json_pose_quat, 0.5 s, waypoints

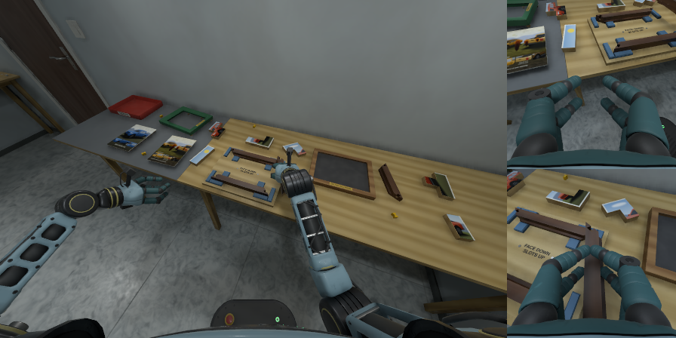R 580 -116 92, 79 0 -62, 0 -100 0, 0, tips 19 -8 131, 19 5 131, -19 20 131, -19 -18 131. L 492 335 93, 67 -47 -58, -57 -82 -1, 28, tips 19 23 131, 19 -22 131, -19 -22 131, -19 22 131. Base. Head 0 48. Camera 130 0 592, 67 0 -74, 0 -100 0
{"right": {"position": [0.580, -0.116, 0.092], "rotation": [0.001, 0.899, -0.001, 0.438], "gripper": 0.000, "thumb": [0.019, -0.008, 0.131], "index": [0.019, 0.005, 0.131], "middle": [-0.019, 0.020, 0.131], "ring": [-0.019, -0.018, 0.131]}, "left": {"position": [0.492, 0.335, 0.093], "rotation": [0.136, 0.846, -0.269, 0.439], "gripper": 0.028, "thumb": [0.019, 0.023, 0.131], "index": [0.019, -0.022, 0.131], "middle": [-0.019, -0.022, 0.131], "ring": [-0.019, 0.022, 0.131]}, "base": [0.000, 0.000, 0.000], "head": [0.001, 0.836]}

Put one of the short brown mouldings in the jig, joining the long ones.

{"right": {"position": [0.580, -0.115, 0.092], "rotation": [0.002, 0.899, 0.000, 0.437], "thumb": [0.019, -0.007, 0.129], "index": [0.019, 0.001, 0.129], "middle": [-0.019, 0.015, 0.130], "ring": [-0.019, -0.013, 0.130]}, "left": {"position": [0.493, 0.336, 0.092], "gripper": 0.029, "thumb": [0.019, 0.023, 0.132]}, "base": [0.032, 0.120, -0.098], "head": [0.004, 0.837]}
